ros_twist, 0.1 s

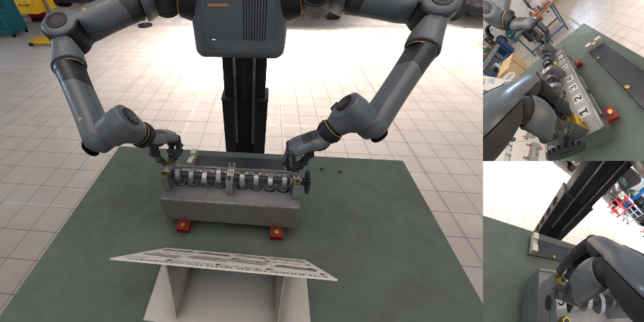R 391 -200 194, 1 0 -100, -88 47 -1, 18, tips 17 30 123, 25 64 124, 6 65 124, -13 40 67. L 389 194 193, 0 0 -100, -10 100 0, 6, tips 17 -35 123, 24 -57 125, 6 -58 124, -13 -40 63. Base. Camera 912 87 704, -72 -8 -69, -9 100 -2

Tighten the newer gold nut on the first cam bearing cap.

right_twist: {linear: {x: 0.000, y: 0.000, z: 0.000}, angular: {x: 0.00, y: 0.00, z: 0.00}}
right_gripper: {position: 0.018}
right_thumb: {thumb_x: 0.000, thumb_y: 0.000, thumb_z: 0.000}
right_index: {index_x: 0.000, index_y: 0.000, index_z: 0.000}
right_middle: {middle_x: 0.000, middle_y: 0.000, middle_z: 0.000}
right_ring: {ring_x: 0.000, ring_y: 0.000, ring_z: 0.000}
left_twist: {linear: {x: 0.000, y: 0.000, z: 0.000}, angular: {x: -0.02, y: 0.01, z: -1.91}}
left_gripper: {position: 0.000}
left_thumb: {thumb_x: -0.001, thumb_y: -0.010, thumb_z: -0.012}
left_index: {index_x: -0.001, index_y: 0.014, index_z: -0.010}
left_middle: {middle_x: 0.000, middle_y: 0.011, middle_z: -0.001}
left_ring: {ring_x: 0.000, ring_y: 0.000, ring_z: -0.017}
cmd_vel: {linear: {x: 0.000, y: 0.000}, angular: {z: 0.00}}
